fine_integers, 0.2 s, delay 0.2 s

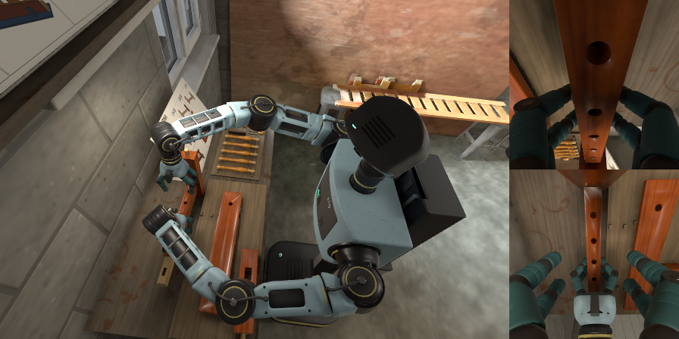R 591 -53 1030, 0 7 -100, -100 0 0, 73, tips 18 -44 131, 19 45 131, -19 44 131, -19 -44 131. L 591 30 891, 1 -35 -94, 100 1 1, 25, tips 19 21 130, 19 -20 130, -19 -21 130, -19 21 131. Base. Camera 323 381 1742, 2 -60 -80, -99 -10 5
59070,-5262,103024,-21868,21881,757,7270,1835,-4420,13118,1857,4469,13125,-1857,4429,13085,-1857,-4419,13115,59097,3047,89112,20140,20293,-3613,2532,1864,2110,13022,1857,-2042,13014,-1857,-2058,13028,-1857,2084,13052,0,0,0

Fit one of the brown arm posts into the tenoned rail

59034,-4295,95342,-22159,22184,-96,7237,1836,-4412,13121,1857,4439,13126,-1857,4490,13078,-1857,-4450,13114,59079,3043,89247,20120,20291,-3623,1037,1865,32,12268,1957,1360,11210,-1857,1477,11020,-1757,-1413,11153,6,-11,2
